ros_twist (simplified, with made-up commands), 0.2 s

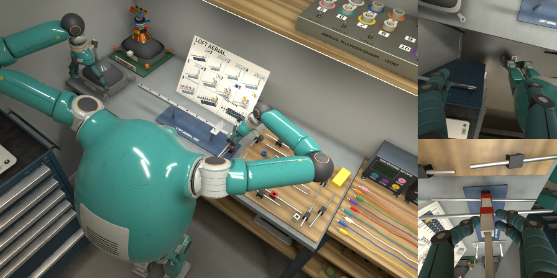R 410 -170 112, 2 38 -92, -99 12 2, 26, tips 0 -22 145, 12 22 147, -12 21 146. L 215 377 333, 0 0 -100, 0 -100 0, 126, tips 0 75 145, 12 -74 147, -12 -74 147. Base. Camera -432 -409 1186, 57 24 -78, 46 -89 6

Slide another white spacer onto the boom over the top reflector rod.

right_twist: {linear: {x: -0.003, y: -0.037, z: 0.167}, angular: {x: -0.26, y: 0.02, z: 0.00}}
right_gripper: {position: 0.028}
right_thumb: {thumb_x: 0.000, thumb_y: 0.000, thumb_z: 0.000}
right_index: {index_x: 0.000, index_y: 0.000, index_z: 0.000}
right_middle: {middle_x: 0.000, middle_y: 0.000, middle_z: 0.000}
left_twist: {linear: {x: 0.000, y: 0.000, z: 0.000}, angular: {x: 0.00, y: 0.00, z: 0.00}}
left_gripper: {position: 0.126}
left_thumb: {thumb_x: 0.000, thumb_y: 0.000, thumb_z: 0.000}
left_index: {index_x: 0.000, index_y: 0.000, index_z: 0.000}
left_middle: {middle_x: 0.000, middle_y: 0.000, middle_z: 0.000}
cmd_vel: {linear: {x: 0.000, y: 0.000}, angular: {z: 0.00}}
